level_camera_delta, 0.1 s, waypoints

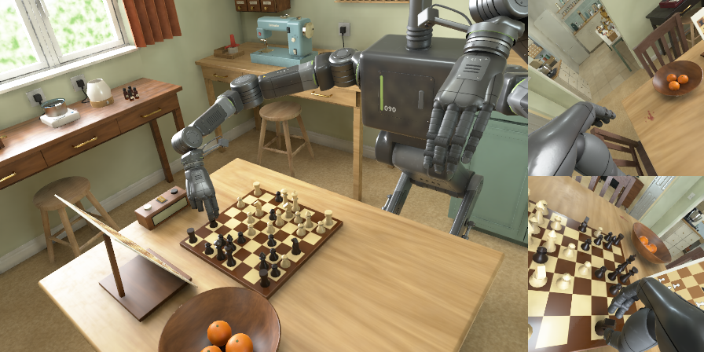R -236 680 919, 0 100 0, 31 0 -95, 21, tips 14 28 124, 24 64 125, 6 65 125, -10 40 58, -22 42 53. L 253 316 542, 0 100 0, 67 0 75, 96, tips 15 12 123, 21 -106 124, 4 -106 125, -13 -107 122, -28 -104 102. Base. Camera 1496, -6 53 85, 99 12 0

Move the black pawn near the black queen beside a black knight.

R500480440500519500502t500499500i500502500m500501500r500500506l501498505 L500500499500500500500 B500500500
